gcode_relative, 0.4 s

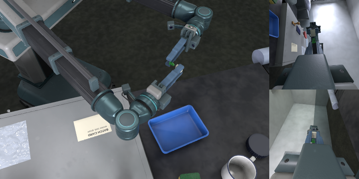R 791 -164 251, 20 98 0, 0 0 -100, 15. L 749 -137 251, -9 -100 0, 0 0 100, 14. Camera 885 -630 820, -26 50 -83, 88 48 1

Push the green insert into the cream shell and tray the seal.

T1 G91 G1 X0.0 Y0.0 Z0.0 A0.0 B0.0 C0.0 S0.0
T2 G91 G1 X8.8 Y-2.6 Z0.0 A0.0 B0.0 C0.0 S0.0
